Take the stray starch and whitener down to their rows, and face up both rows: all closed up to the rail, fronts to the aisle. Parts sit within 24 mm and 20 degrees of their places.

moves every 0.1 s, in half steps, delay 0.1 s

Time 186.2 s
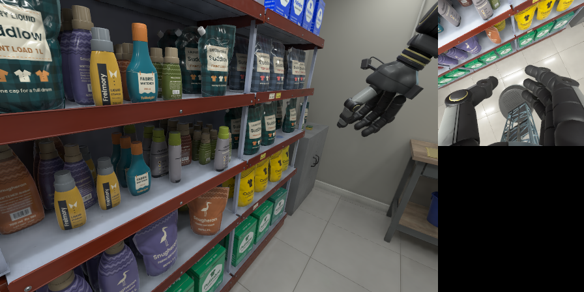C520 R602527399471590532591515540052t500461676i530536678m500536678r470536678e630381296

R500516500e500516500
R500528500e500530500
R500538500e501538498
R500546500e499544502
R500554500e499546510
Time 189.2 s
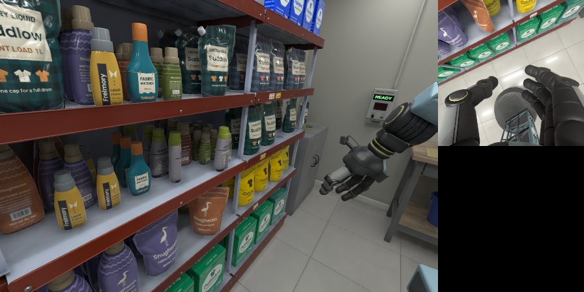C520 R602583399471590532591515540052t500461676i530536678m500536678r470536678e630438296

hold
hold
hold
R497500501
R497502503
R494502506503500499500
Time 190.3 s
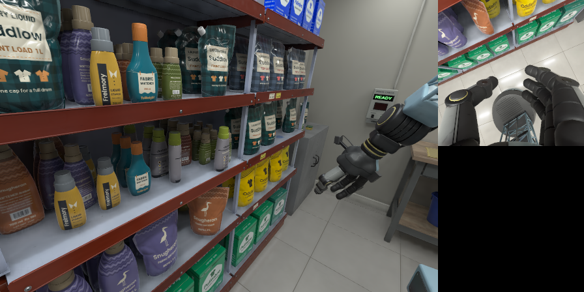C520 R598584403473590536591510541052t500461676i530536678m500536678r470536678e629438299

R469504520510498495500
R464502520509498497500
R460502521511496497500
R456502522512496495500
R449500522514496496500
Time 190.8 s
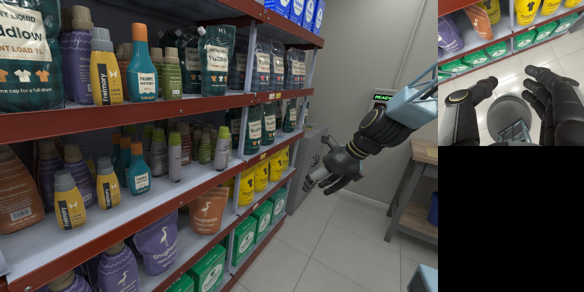C520 R589585408476587543590503544052t500461676i530536678m500536678r470536678e627438304

R445498523515496498500
R440498519515496498500
R433496519517496499500
R426492517517494499500
R421490513518494502500
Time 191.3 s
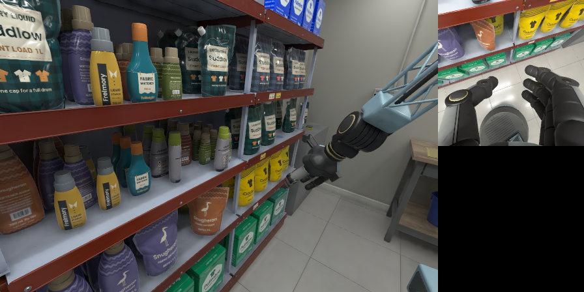C520 R574585414476581553588494547052t500461676i530536678m500536678r470536678e623439311

R415488509518492503500e474504517
R411486504520492504500
R398482499522490505500
R382482497525490508500
R386484490522490509500
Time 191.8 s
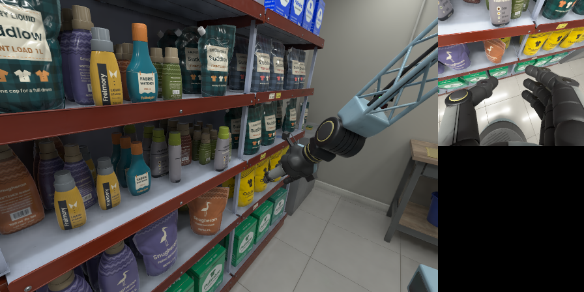C520 R549581415469570565585489552052t500461676i530536678m500536678r470536678e616440315

R400484484520490510500
R403480476520490510500
R398480470519488512500e459508510
R400480465519488514500e458508508
R404480459518488516500e458510508
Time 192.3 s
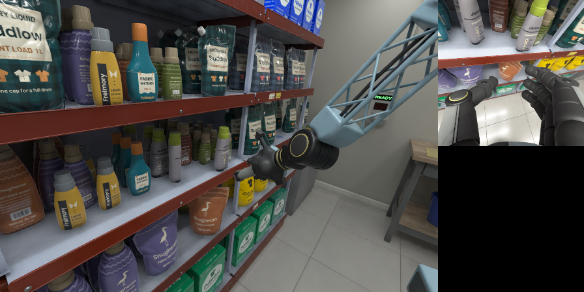C520 R526577409458557571581487557052t500461676i530536678m500536678r470536678e607442319

R407480456516488516500e460510506
R409480451514488515500
R414478446514488517500
R419480443514488517500
R424478443512488516500
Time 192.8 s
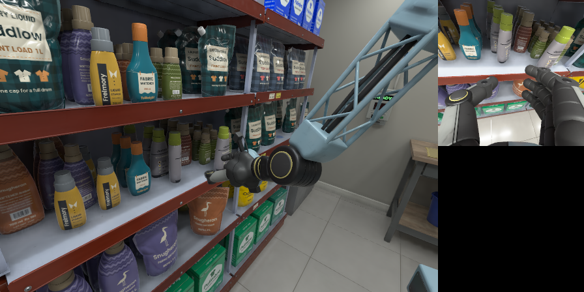C520 R503571397445541573577490563052t500461676i530536678m500536678r470536678e597444320

R429480440510488516500e464510493
R435480440510488516500e465510491
R439482439508488515500e467510492
R446482443508490515500e470508495
R453484448506490514500e472508495
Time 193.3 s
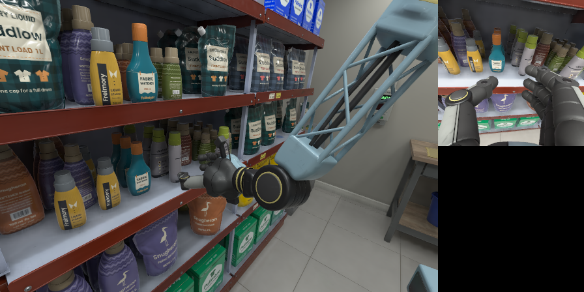C520 R486566382434528570571495570052t500461676i530536678m500536678r470536678e589447318

R459486450504490514500e476508495
R464488453505492512500
R469488457505492510500
R474490463503494509500
R480490471502494507500
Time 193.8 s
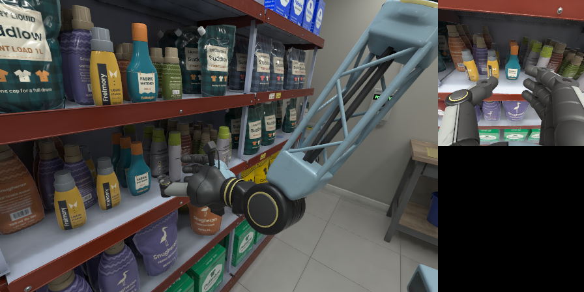C520 R477562369427518566567499574052t500461676i530536678m500536678r470536678e584448317

R484492478503496505500
R488496484501496504500
R493498489
hold
hold
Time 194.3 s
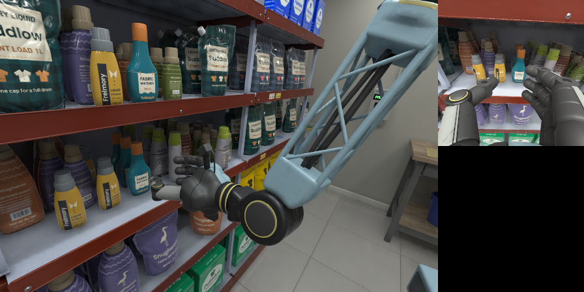C520 R475561366425516564565500576052t500461676i530536678m500536678r470536678e583449316

hold
R487502507502500501500
R470504516503500503500
R444508526505500506500
R426510536505500506500
R412510540506498508500
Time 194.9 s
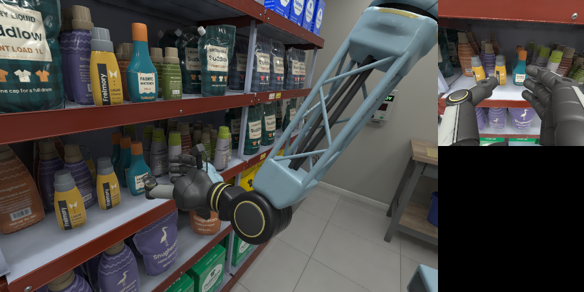C520 R467562370425513565565500576052t500461676i530536678m500536678r470536678e574453321

R407510544508498509500
R406512546506498506500
R407512544505498506500e438546525
R412510542
R417508539
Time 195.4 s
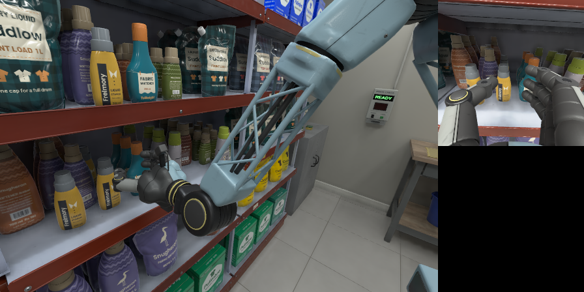C520 R443565381424505564564500577052t500461676i530536678m500536678r470536678e558465328

R435506534
R457502524
R478500510
hold
hold
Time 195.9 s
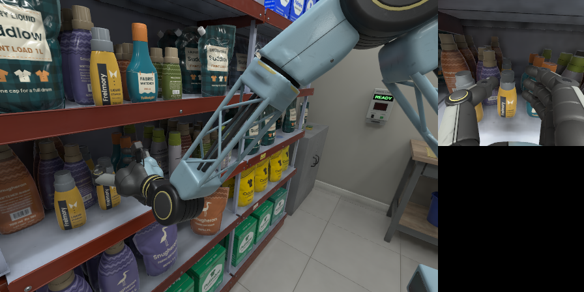C520 R431566387423505564564500577052t500461676i530536678m500536678r470536678e553470331

hold
hold
R489502507
R474502515500502500500
R461504524500504500500
R454504526500504500500t500502500i500498500m500498500r500498500
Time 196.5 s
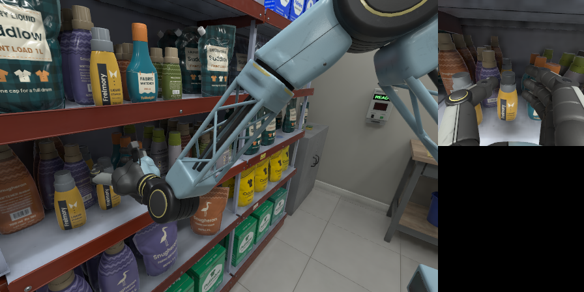C520 R426567390424505565565500576052t500461676i530536678m500536678r470536678e550472332

R461504524500504500500t500501500i500499500m500499500r500499500
R471502518t500505499i500497500m500497500r500497500
R484500510500502500500t500501500i500499500m500499500r500499500
Rt500503500i500499500m500499500r500499500
Rt500508498i500496499m500496499r500496499
